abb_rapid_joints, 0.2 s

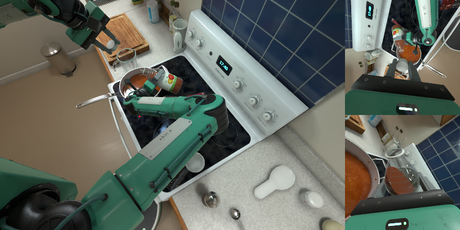R joints 76 30 -118 102 -12 -90 -125, 687 -167 181, 96 -22 -14, 3 -44 90, 83. L joints 95 13 -73 101 -102 93 144, 561 -77 455, 34 -22 -91, -77 49 -41, 32. Torso joints 855. Camera 189 -406 823, 43 16 -89, 28 -96 -3
T_ROB_R: MoveAbsJ [76.5,29.6,-117.5,102.3,-12.4,-89.7,-125.1], vmax, fine, tool0;
T_ROB_R: g_MoveTo 83.0;
T_ROB_L: MoveAbsJ [95.3,13.3,-72.9,101.1,-101.6,92.9,143.7], vmax, fine, tool0;
T_ROB_L: g_MoveTo 31.6;
Set_torso [855.4];

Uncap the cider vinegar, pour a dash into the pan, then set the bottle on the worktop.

T_ROB_R: MoveAbsJ [77.1,27.5,-119.5,99.3,-12.7,-90.5,-129.5], vmax, fine, tool0;
T_ROB_R: g_MoveTo 72.8;
T_ROB_L: MoveAbsJ [95.2,13.3,-72.9,101.2,-101.6,92.9,143.9], vmax, fine, tool0;
T_ROB_L: g_MoveTo 0.1;
